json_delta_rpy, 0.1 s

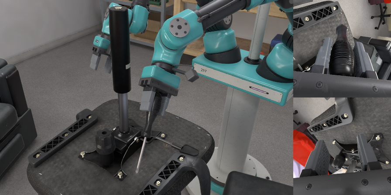R 713 -260 973, 48 -1 -88, -86 21 -47, 49. L 836 99 1017, 66 25 -71, 74 -39 55, 34. Camera 1319 519 1450, -63 -57 -53, -67 74 0

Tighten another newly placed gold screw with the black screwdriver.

{"right": {"position": {"x": 0.0, "y": -0.1, "z": 0.0}}, "left": {"position": {"x": 3.2, "y": -5.8, "z": -1.7}, "rotation": {"roll": -5.9, "pitch": 1.2, "yaw": 7.2}, "grip": 0.01}}
